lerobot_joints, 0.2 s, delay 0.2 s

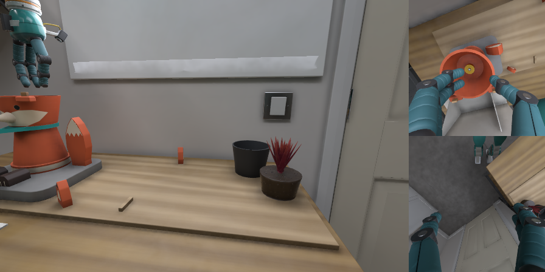R joints 127 58 -74 84 -58 111 152, 418 -135 407, 0 0 -100, 0 100 0, 126, tips 0 -75 146, 12 74 147, -12 74 147. L joints 104 126 -91 77 -78 102 -100, 217 698 254, -1 0 -100, 28 -96 -1, 45, tips 0 32 146, 12 -31 147, -12 -30 147. Torso joints 479. Base. Head 46 13. Camera 173 67 226, 68 70 -22, 72 -70 0
{"right_j1.pos": 127.1, "right_j2.pos": 57.6, "right_j3.pos": -73.5, "right_j4.pos": 84.5, "right_j5.pos": -58.2, "right_j6.pos": 110.6, "right_j7.pos": 151.8, "right_grip.pos": 100, "right_thumb_x.pos": 0.0, "right_thumb_y.pos": -74.9, "right_thumb_z.pos": 145.6, "right_index_x.pos": 11.5, "right_index_y.pos": 73.6, "right_index_z.pos": 146.7, "right_middle_x.pos": -11.5, "right_middle_y.pos": 73.6, "right_middle_z.pos": 146.7, "left_j1.pos": 103.8, "left_j2.pos": 125.7, "left_j3.pos": -90.7, "left_j4.pos": 77.5, "left_j5.pos": -77.8, "left_j6.pos": 101.9, "left_j7.pos": -100.3, "left_grip.pos": 36, "left_thumb_x.pos": 0.0, "left_thumb_y.pos": 31.8, "left_thumb_z.pos": 145.7, "left_index_x.pos": 11.5, "left_index_y.pos": -30.6, "left_index_z.pos": 146.7, "left_middle_x.pos": -11.5, "left_middle_y.pos": -30.4, "left_middle_z.pos": 146.7, "t1.pos": 479.4, "forward.pos": 0.0, "left.pos": 0.0, "turn_left.pos": 0.0, "pan.pos": 45.9, "tilt.pos": 13.0}

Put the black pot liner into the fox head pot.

{"right_j1.pos": 127.0, "right_j2.pos": 57.6, "right_j3.pos": -73.5, "right_j4.pos": 84.5, "right_j5.pos": -58.2, "right_j6.pos": 110.6, "right_j7.pos": 151.8, "right_grip.pos": 100, "right_thumb_x.pos": 0.0, "right_thumb_y.pos": -74.9, "right_thumb_z.pos": 145.6, "right_index_x.pos": 11.5, "right_index_y.pos": 73.6, "right_index_z.pos": 146.8, "right_middle_x.pos": -11.5, "right_middle_y.pos": 73.6, "right_middle_z.pos": 146.8, "left_j1.pos": 102.4, "left_j2.pos": 118.7, "left_j3.pos": -88.4, "left_j4.pos": 85.4, "left_j5.pos": -74.8, "left_j6.pos": 99.4, "left_j7.pos": -85.3, "left_grip.pos": 89, "left_thumb_x.pos": 0.0, "left_thumb_y.pos": 65.5, "left_thumb_z.pos": 145.9, "left_index_x.pos": 11.5, "left_index_y.pos": -63.5, "left_index_z.pos": 146.9, "left_middle_x.pos": -11.5, "left_middle_y.pos": -64.3, "left_middle_z.pos": 146.9, "t1.pos": 479.3, "forward.pos": 0.1, "left.pos": 0.0, "turn_left.pos": 0.0, "pan.pos": 45.7, "tilt.pos": 13.0}
